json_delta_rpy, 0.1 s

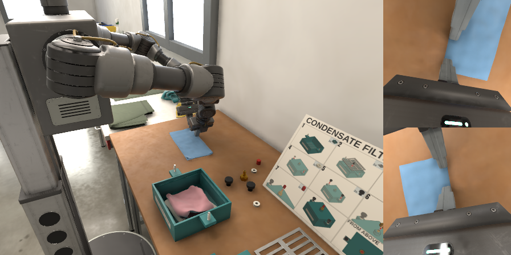R 535 133 840, 1 47 -88, 100 -1 0, 0. L 538 204 837, 0 -42 -91, -100 1 0, 0. Base. Camera 80 -813 1454, 36 80 -48, 91 -41 0

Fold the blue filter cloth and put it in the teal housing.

{"right": {"position": {"x": -0.5, "y": 0.2, "z": -0.7}}, "left": {"position": {"x": 0.2, "y": -0.7, "z": -0.1}}}
